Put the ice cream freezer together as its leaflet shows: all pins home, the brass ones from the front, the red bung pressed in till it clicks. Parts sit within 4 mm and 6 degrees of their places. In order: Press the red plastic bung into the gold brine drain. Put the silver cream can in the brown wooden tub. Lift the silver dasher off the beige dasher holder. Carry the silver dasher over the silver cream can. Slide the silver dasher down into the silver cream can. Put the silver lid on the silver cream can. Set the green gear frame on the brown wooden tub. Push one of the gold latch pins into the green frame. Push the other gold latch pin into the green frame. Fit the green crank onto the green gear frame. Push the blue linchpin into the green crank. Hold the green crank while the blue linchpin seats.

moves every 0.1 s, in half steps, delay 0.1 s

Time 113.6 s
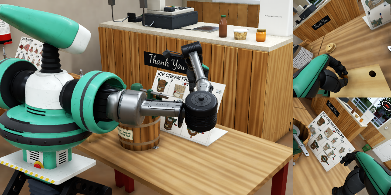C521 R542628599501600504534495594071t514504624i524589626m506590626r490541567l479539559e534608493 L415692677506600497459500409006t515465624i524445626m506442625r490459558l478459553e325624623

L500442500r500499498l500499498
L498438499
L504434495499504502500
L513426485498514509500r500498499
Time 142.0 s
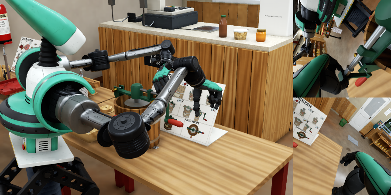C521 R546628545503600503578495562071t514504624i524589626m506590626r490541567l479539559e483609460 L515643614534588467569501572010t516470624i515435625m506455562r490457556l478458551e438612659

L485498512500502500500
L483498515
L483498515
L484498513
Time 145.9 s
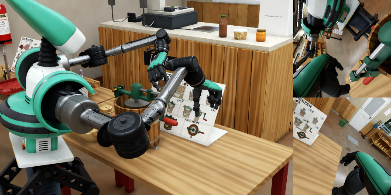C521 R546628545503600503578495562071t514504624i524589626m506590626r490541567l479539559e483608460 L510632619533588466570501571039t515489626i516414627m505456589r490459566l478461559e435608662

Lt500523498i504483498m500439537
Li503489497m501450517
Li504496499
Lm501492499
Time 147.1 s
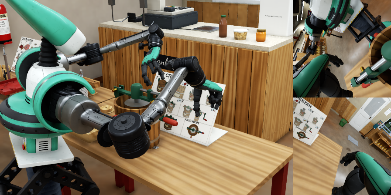C521 R546628545503600503578495562071t514504624i524589626m506590626r490541567l479539559e483609460 L498625624534590474561500579072t515495624i523408626m506407625r490459566l478461559e424606672

L400504539505470511500t500486500i500510500m500512500
L400516539506470513500t500487500i500510500m500512500
L403524539506470513500t500490500i500511500m500512500
L405532538505470515500t500491500i500511500m500512500
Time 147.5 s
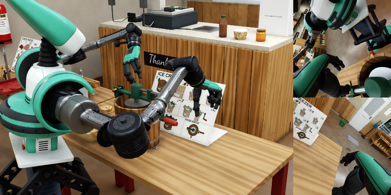C521 R546628545503600503578495562071t514504624i524589626m506590626r490541567l479539559e483609460 L477628633532594486541500591043t515480624i524421626m506423625r490459566l478461559e400608682

L405538538503470514500t500502500i500502500m500501500
L408542538503470514500t500496499i500503499m500502499r500500499
L409546536502470516500t500499500i500504500m500502500r500501500
L412552535502472516500t500496500i500506500m500505500
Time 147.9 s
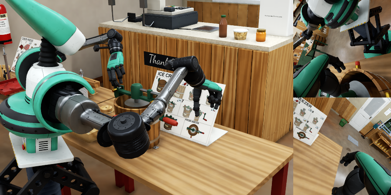C521 R546628546503600503578495562071t514504624i524589626m506590626r490541567l479539559e483609460 L456637642524597495519500598033t515476624i524428625m506428625r490460566l478461559e375608684

L416556536500472514500
L420560534500472514500t500497500m500501500
L421564532500472514500t500492498i499504499m500503499r500499498l501499499
L424568532500474514500t499500500i500501500m500501500r500499500l501500501
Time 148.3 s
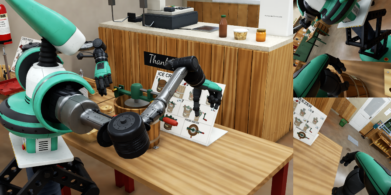C521 R546628545503600503578495562071t514504624i524589626m506590626r490541567l479539559e483609460 L438651650514599500497501600025t515472624i524432625m506431625r490460566l479461559e352604677

L425570530498474513500t500502500e429478458
L428572529498474513500t500504501r500500501l500500501e444482461
L433576530498474513500i500499500e455482466
L436578528498476513500e465484472
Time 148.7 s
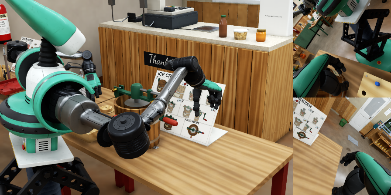C521 R546628545503600503578495562071t514504624i524589626m506590626r490541567l479539559e484609460 L420669657503600500475500597027t515474624i524432626m506432625r490460566l479461560e339599669

L443576525498478511500
L457564517497484508500
L472548510498490506500
L487526506501494503500
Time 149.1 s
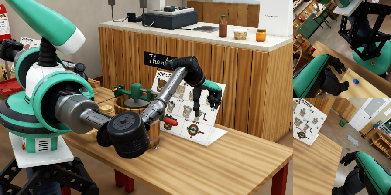C521 R546628546503600503578495562071t514504624i524589626m506590626r490541567l479539559e483608460 L412682660497600499465500594027t515474624i524432625m506432625r490460566l479461560e336597666

hold
hold
hold
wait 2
L503500499
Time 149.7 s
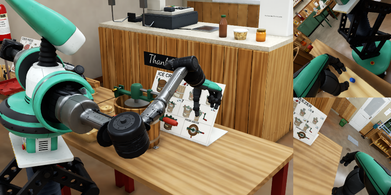C521 R546628545503600503578495562071t514504624i524589626m506590626r490541567l479539559e483608460 L411682660498600499464500593027t515474624i524432625m506432625r490460566l479461560e336597666

hold
hold
hold
L497522501
L496544502
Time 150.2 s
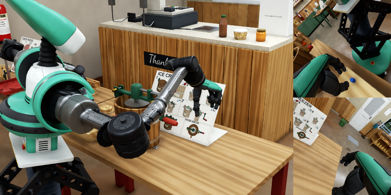C521 R546628545503600503578495562071t514504624i524589626m506590626r490541567l479539559e483608460 L412684660498600499464500593027t515474624i524432625m506432625r490460566l479461560e337598667

L496550502
L499546502
L500540500
L500532500
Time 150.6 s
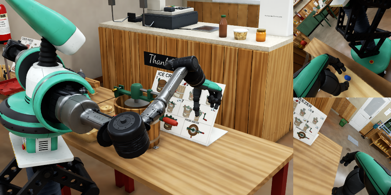C521 R546628546503600503578495562071t514504624i524589626m506590626r490541567l479539559e483608460 L411694661497600499464500593027t515474624i524432625m506432625r490460566l479461560e340600670

L500516500
L500504500
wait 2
Lt500495500i500505500m500504500
hold
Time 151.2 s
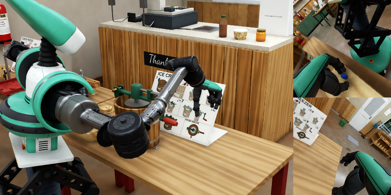C521 R546628545503600503578495562071t514504624i524589626m506590626r490541567l479539559e483608460 L411697661497600499464500593025t515473624i524433626m506433625r490460566l479461560e341601671

Lt500495500i500505500m500504500
Lt500496500i500506500m500504500
Lt500496500i500505500m500504500
Lt500496500i500506500m500505500
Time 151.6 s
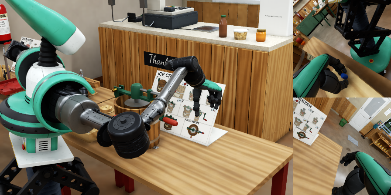C521 R546628545503600503578495562071t514504624i524589626m506590626r490541567l479539559e483608460 L411697661498600499464500593014t515468624i524440626m506438625r490460566l479461560e341601671

Lt500495500i500506500m500505500
Lt500501500i500501500m500505500
Lt500501499m500502500
Lt501494498i499505498m500501499
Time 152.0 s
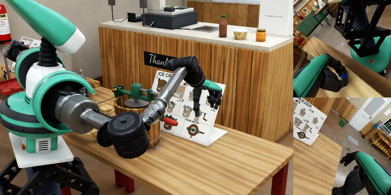C521 R546628545503600503578495562071t514504624i524589626m506590626r490541567l479539559e483608460 L411696661498600499464500593010t515467625i524442626m506442626r490460566l479461560e341600671

Lt501488497i499507498m500502498r500500497l500500497
Ll501500497
Lm500503498r500500497
Lt501492498r500500497l501499497
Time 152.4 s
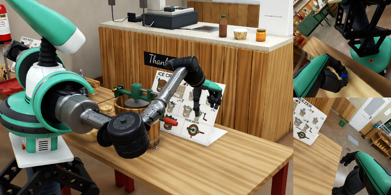C521 R546628545503600503578495562071t514504624i524589626m506590626r490541567l479539559e483608460 L411697661498600499464500593007t515465624i525443626m506441625r490460563l479461557e341601671

Lm500504499r500500497
Lt502491498r500500497l500500498
Lt502491497i498506498m500505498r500500497l500500498
L500490500t502490497l500500498
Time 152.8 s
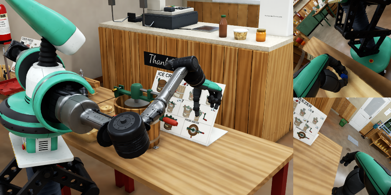C521 R546628545503600503578495562071t514504624i524589626m506590626r490541567l479539559e483608460 L411697661497600499464500593007t515465625i525443626m507442625r490460560l479460554e341601671

L498470499r500499497l500499498
L499452497
L502444497i499507498l500499499
L514438490498494503500t502489497m499505498r499499499l500499499
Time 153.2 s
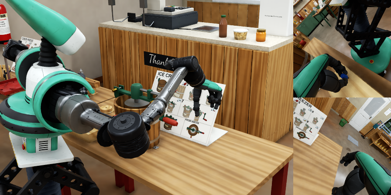C521 R546628545503600503578495562071t514504624i524589626m506590626r490541567l479539559e483608460 L411689661498600499464500593007t515465624i524443626m507442625r491459557l479459552e338598668

L531432478497484508500t502488496
L546426466495478511500i498507497r499499499
L554422461495472511500r500498499
L557424461495470511500
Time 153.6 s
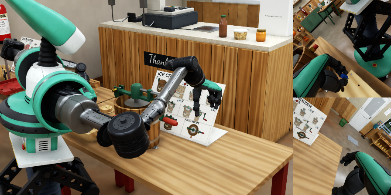C521 R546628545503600503578495562071t514504624i524589626m506590626r490541567l479539559e483608460 L419674655492600496453499588007t515465624i525444626m506442625r490458556l478458551e338597668

L557428461496472509500
L556432463497472508500
L556434465497470508500
L555438467499470509500
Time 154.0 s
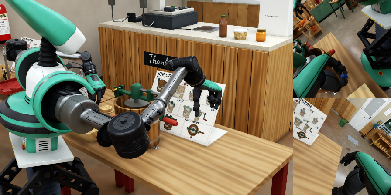C521 R546628545503600503578495562071t514504624i524589626m506590626r490541567l479539559e483608460 L433656646485599492433496574007t515465624i524444626m506442625r490457556l478458551e343599672

L554442469500472507500
L556444470501472506500
L556446470501472506500
L558448471502472504500
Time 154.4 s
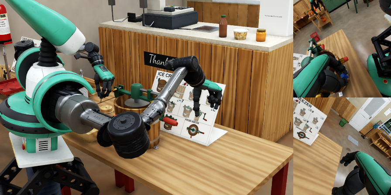C521 R546628545503600503578495562071t514504624i524589626m506590626r490541567l479539559e483608460 L443645640482598490421492560007t515465624i524444626m506442625r490457556l478458551e354603678

L558450471502470504500
L560450470504468505500
L563450470505466503500e592504520
L569450469506464502500e601496514
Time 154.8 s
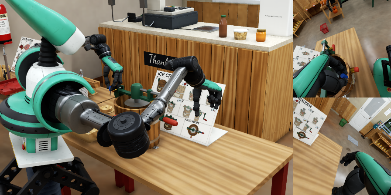C521 R546628545503600503578495562071t514504624i524589626m506590626r490541567l479539559e483608460 L456634633481597488410487541007t515465624i524444626m506442625r490457556l478458551e373607684

L574448467507462500500
L582450466507458500500
L588450465510454499500
L594454463511452498500
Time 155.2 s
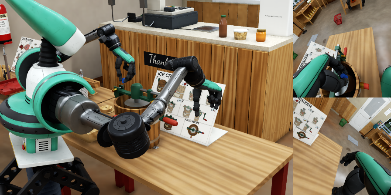C521 R546628546503600503578495562071t514504624i524589626m506590626r490541567l479539559e484609460 L473623626483598489402485511007t515465624i524444626m506442625r490457556l478458551e399604682

L596460463511448495500
L597472466510448492500
L599482469511448491500e592456443
L596502474512448489500
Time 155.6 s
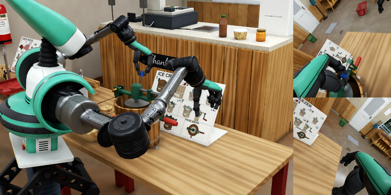C521 R546628545503600503578495562071t514504624i524589626m506590626r490541567l479539559e484609460 L498616617492599492406490467007t515465624i524444626m506442625r490457556l478458551e423595671

L592524477512450486500
L573542483508462488500
L543550493505478492500
L517542499502490497500
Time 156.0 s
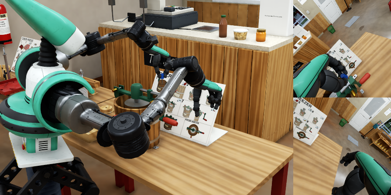C521 R546628545503600503578495562071t514504624i524589626m506590626r490541567l479539559e483608460 L513621613500600497418498443007t515465624i524444626m506442625r490457556l478458551e435594661

L503520502501496498500
L499504502
hold
hold
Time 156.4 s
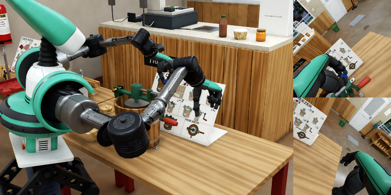C521 R546628546503600503578495562071t514504624i524589626m506590626r490541567l479539559e483608460 L514625614501600498420500441007t515465624i524444626m506442625r490457556l478458551e436595661

hold
hold
L497500501
hold
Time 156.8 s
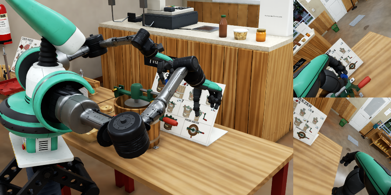C521 R546628545503600503578495562071t514504624i524589626m506590626r490541567l479539559e483608460 L514625614501600498419500441007t515465624i524444626m506442625r490457556l478458551e436595661

hold
L500500500
hold
L500502500
L500508500
L499514502
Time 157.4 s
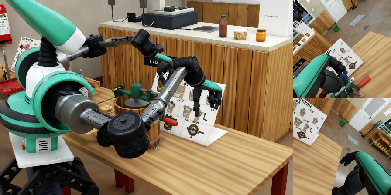C521 R546628545503600503578495562071t514504624i524589626m506590626r490541567l479539559e483608460 L514626614501600498419500441007t515465624i524444626m506442625r490457556l478458551e436595661

L499518502
L499520502
L500520500
L502518501
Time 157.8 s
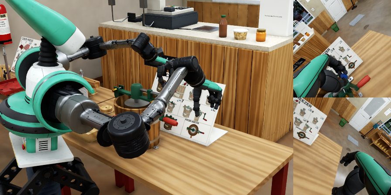C521 R546628545503600503578495562071t514504624i524589626m506590626r490541567l479539559e483608460 L514631614501600498419500441007t515465624i524444626m506442625r490457556l478458551e435597662

Lt503489497i498508497m500506497
hold
hold
hold
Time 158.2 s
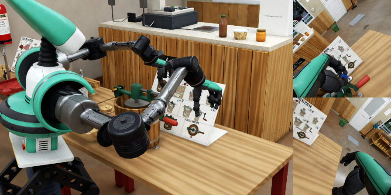C521 R546628545503600503578495562071t514504624i524589626m506590626r490541567l479539559e483608460 L514632614501600498419500441007t515465624i524444626m506442625r490457556l478458551e435598662

hold
hold
L498498499
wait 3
L500502500499500502500
L502506501495500504500
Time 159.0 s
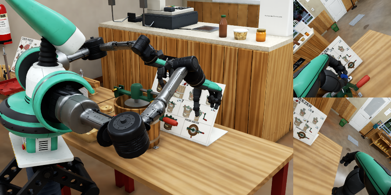C521 R546628545503600503578495562071t514504624i524589626m506590626r490541567l479539559e483608460 L514632614501600498419500441007t515465624i524444626m506442625r490457556l478458551e435598662

L501510503
L499510502
hold
L500502500
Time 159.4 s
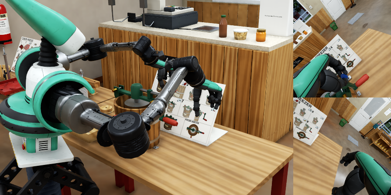C521 R546628546503600503578495562071t514504624i524589626m506590626r490541567l479539559e483608460 L514634614500600496419497441007t515465624i524444626m506443625r490457556l478458551e435599662

L500500500
hold
L500500500
L500508500
L500516500e500500500
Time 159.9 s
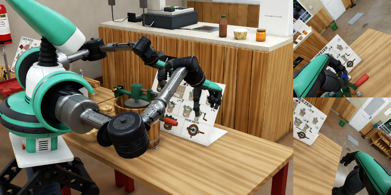C521 R546628545503600503578495562071t514504624i524589626m506590626r490541567l479539559e483608460 L514635614500600496419497441007t515465624i524444626m506443625r490457556l478458551e435600662

L500520500
L498518499
L498512499
hold
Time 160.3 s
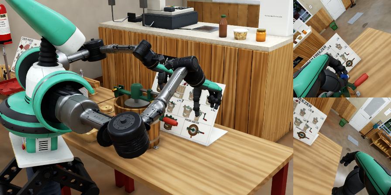C521 R546628545503600503578495562071t514504624i524589626m506590626r490541567l479539559e483608460 L514638614500600496419498441007t516465625i524444626m506443624r490457556l478458551e435600663

L500504500501500503500t501488496m500504498
hold
hold
Lt501491497i498505498m500503499
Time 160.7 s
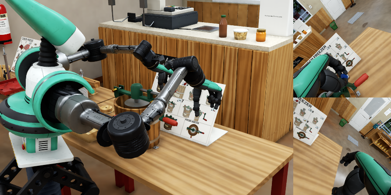C521 R546628545503600503578495562071t514504624i524589626m506590626r490541567l479539559e483608460 L514638614499600497419497441007t515465624i524444625m506443624r490457556l478458551e435600662

Lt500497500i499502500m500501500
Lt500501500i500499500m500499500
Lt500501500i500499500
Lt501501499i500498499m500497500
